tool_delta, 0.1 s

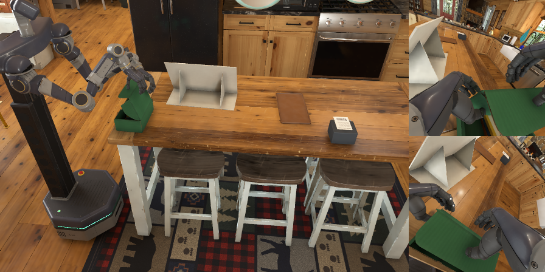R -385 954 1614, -21 98 2, 97 21 -12, 58, tips 15 8 125, 21 80 126, 4 81 125, -13 81 121, -27 82 109. L -357 1016 1705, -10 58 -81, -99 0 12, 39, tips 13 -17 124, 21 -70 125, 4 -72 124, -13 -72 121, -28 -75 109. Base. Camera 1170, -1 62 78, 100 2 0

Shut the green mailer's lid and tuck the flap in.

R500503509520500500484t500507500i500500500m500500500r500500500l500500500 L494501492500500500517t504509499i500491500m500494501r500491500l500494500 B500500500
